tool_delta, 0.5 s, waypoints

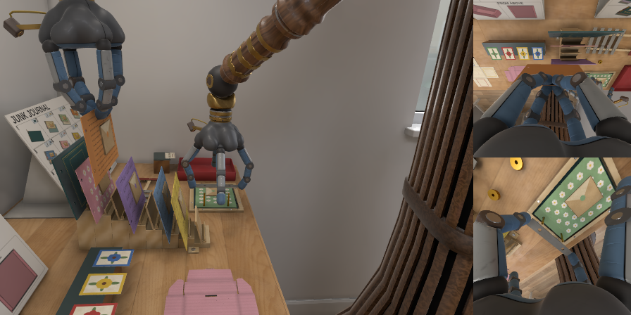R -33 352 856, 0 100 0, 99 0 12, 117, tips 0 -68 179, 139 0 164, 0 68 179, -141 0 162. L -249 113 592, 10 99 1, -78 7 62, 1, tips 0 11 177, 11 1 178, 0 -10 178, -10 0 178. Base. Camera 434, 2 30 95, 100 -6 0

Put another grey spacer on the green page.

R504500519500502500485t500501500i504500497m500497500r500500500 L500500500500500500499t498483489i475494483m501535472r530499478 B500500500
